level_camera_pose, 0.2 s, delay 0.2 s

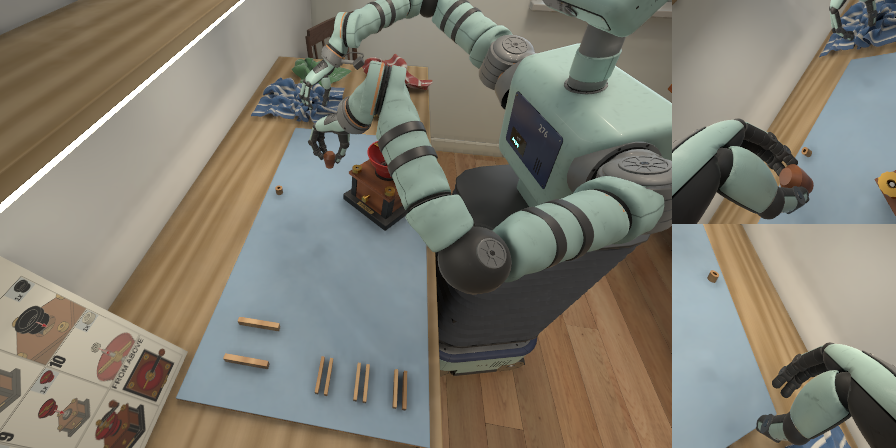R -53 481 875, 0 100 0, -94 0 -34, 29, tips 13 19 105, 20 60 105, 6 60 105. L -11 419 552, -3 100 3, 87 4 -49, 19, tips 13 -23 104, 20 -55 105, 5 -55 105. Camera 594, 0 76 66, 100 0 0
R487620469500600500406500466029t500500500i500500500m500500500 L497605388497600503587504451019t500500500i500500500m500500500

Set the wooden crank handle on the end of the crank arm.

L512597386496600504570505428005t501486496i499506498m500506497
